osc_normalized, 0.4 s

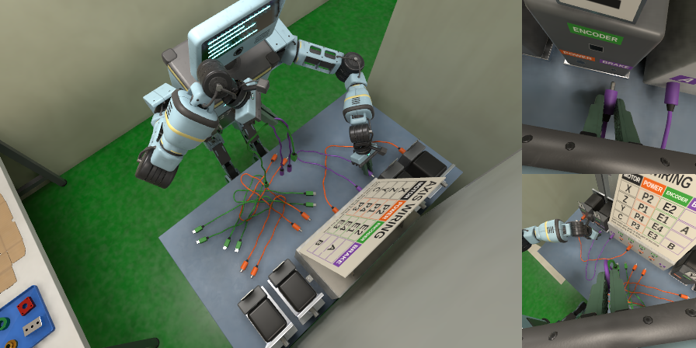R 434 -80 546, 40 47 -79, 77 -64 0, 5. L 636 276 46, 50 0 -87, 0 -100 0, 16. Base. Camera 807 -381 1198, -37 23 -90, 64 76 -7

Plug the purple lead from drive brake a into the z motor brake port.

[0.000, 0.000, 0.000, 0.000, 0.000, 0.000, 1.00, 0.052, 0.015, 0.005, 0.000, 0.000, 0.000, 1.00, 0.000, 0.000, 0.000]
